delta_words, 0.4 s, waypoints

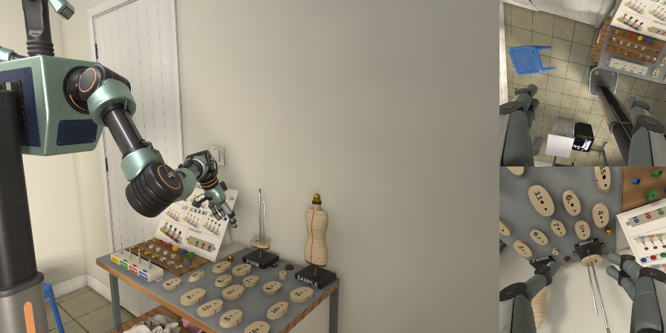R -86 367 1098, 31 90 32, -57 -9 82, 71, tips 0 -45 145, 12 44 147, -12 43 147. L -738 64 1364, 0 100 0, 87 0 -50, 126, tips 0 75 145, 12 -74 147, -12 -74 147. Base. Camera 591, 0 16 99, 100 2 0

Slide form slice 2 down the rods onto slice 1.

R left 69 down 105 near 79 ccw 14 close 1t500500500i500501500m500500500 L right 0 tipaway 0 B500500500
